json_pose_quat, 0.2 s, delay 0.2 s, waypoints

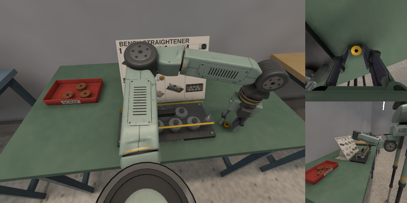R 482 -368 33, 0 0 -100, -51 -86 0, 42. Base. Head -7 49. Camera 234 -9 497, 66 -8 -75, -12 -99 0
{"arm": {"position": [0.482, -0.368, 0.033], "rotation": [0.000, -0.965, 0.264, 0.002], "gripper": 0.042}, "base": [0.000, 0.000, 0.000], "head": [-0.120, 0.848]}

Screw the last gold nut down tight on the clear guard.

{"arm": {"position": [0.482, -0.368, 0.021], "rotation": [-0.001, -0.965, 0.264, 0.001]}}
